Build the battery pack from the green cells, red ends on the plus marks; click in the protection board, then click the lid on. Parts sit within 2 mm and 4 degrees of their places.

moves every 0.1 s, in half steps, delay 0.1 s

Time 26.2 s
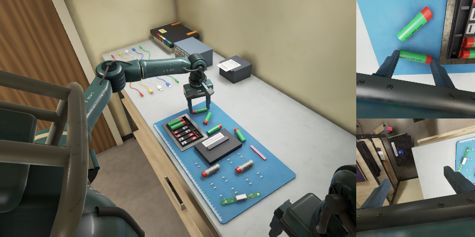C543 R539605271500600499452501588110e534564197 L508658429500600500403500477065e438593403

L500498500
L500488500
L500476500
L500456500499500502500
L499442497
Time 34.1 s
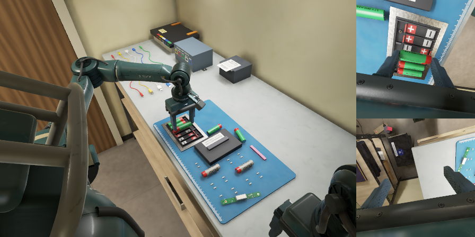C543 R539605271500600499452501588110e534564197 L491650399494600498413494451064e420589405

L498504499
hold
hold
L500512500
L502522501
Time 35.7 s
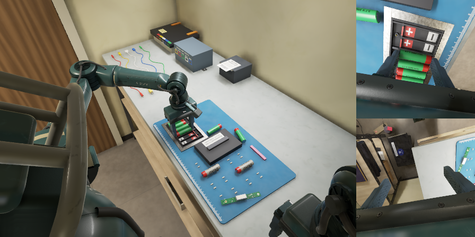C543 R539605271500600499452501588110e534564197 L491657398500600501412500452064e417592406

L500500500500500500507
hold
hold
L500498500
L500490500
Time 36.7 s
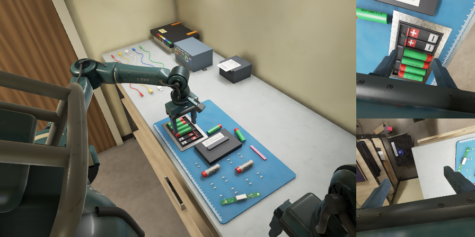C543 R539605271500600499452501588110e534564197 L494651398500600500416500445072e420590405

L593494483500434500500
L598498482500432500500
L600500483500430500500
L602502484501428498500
L602504484501428498500
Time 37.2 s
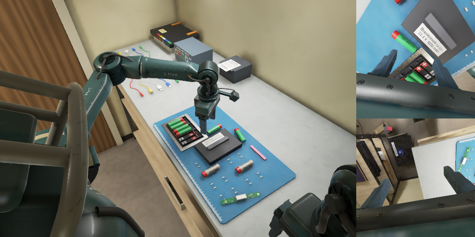C543 R539605271500600499452501588110e534564197 L517648394499600500459499409074e444585400

L598506482500430500500
L589512483500436500500
L577516487501446498500
L551516493501464498500
L527512497501480498500
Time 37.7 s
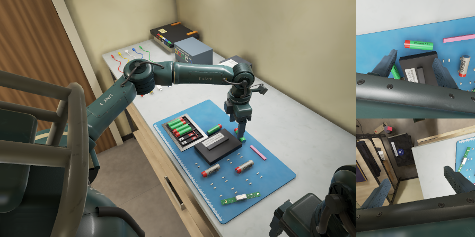C543 R539605271500600499452501588110e534564197 L541650390499600500517500401074e467588388

L509506499
L502502501
hold
hold
L495514502
L490526505
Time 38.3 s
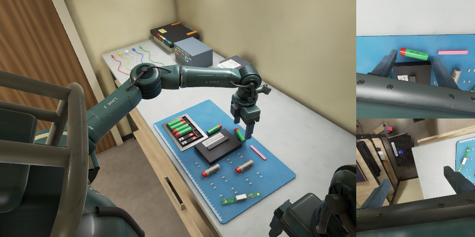C543 R539605271500600499452501588110e534564197 L545652390500600500526500403074e470589385

L490530505
L496522501
L501514498
L500508500500500500480
hold
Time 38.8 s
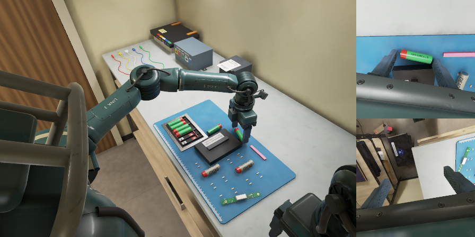C543 R539605271500600499452501588110e534564197 L543657390500600500526500403074e469592387

hold
hold
L500498500
L500488500
L500474500
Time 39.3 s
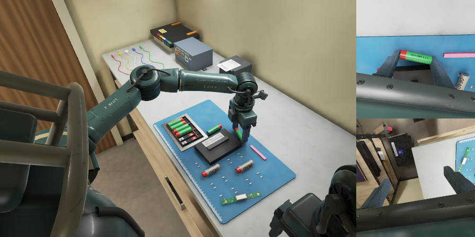C543 R539605271500600499452501588110e534564197 L543657390500600500526500403064e469592387

L500456500
L498444499
L489450500503508499500e483466505
L473466503503520497500
L449484505503540499500
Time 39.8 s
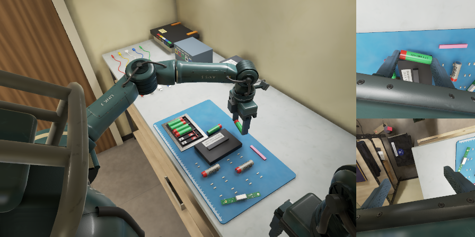C543 R539605271500600499452501588110e534564197 L542646390501600501522501402064e467586387

L428496506503556499500
L414498507503566499500
L408498507503570499500
L406498506502572501500
L406500506504572501500
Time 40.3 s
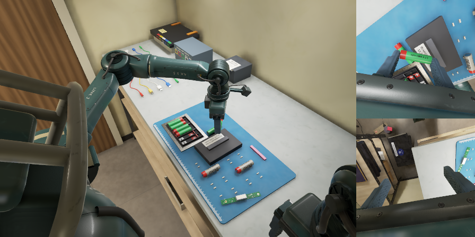C543 R539605271500600499452501588110e534564197 L522645392504600503469504405064e448583398

L408502507504572499500e410506525
L408506507504570499500e408510520
L415516505504564501500
L428526506504554501500
L454528504504538501500
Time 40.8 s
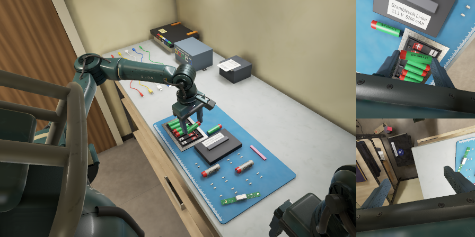C543 R539605271500600499452501588110e534564197 L499648393505600504420507440064e424586404

L476520502502520501500
L491510501
L497504501500502500500
hold
hold
